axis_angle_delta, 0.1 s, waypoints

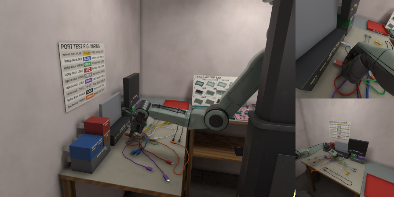R 247 655 22, -8 38 -92, 100 4 -7, 0, tips 22 46 129, 25 64 131, 8 54 76, -13 51 68. Base. Camera -743 310 545, 94 23 -27, 24 -97 1

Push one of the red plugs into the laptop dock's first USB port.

position: 0.2 0.5 -0.3; rotation: -0.21 -0.34 -0.92 1.4; thumb: 0.1 1.0 -0.5; index: 0.1 -0.9 -0.6; middle: 0.0 -0.1 0.1; ring: 0.0 -0.1 0.0
base: 0.0 0.0 0.0
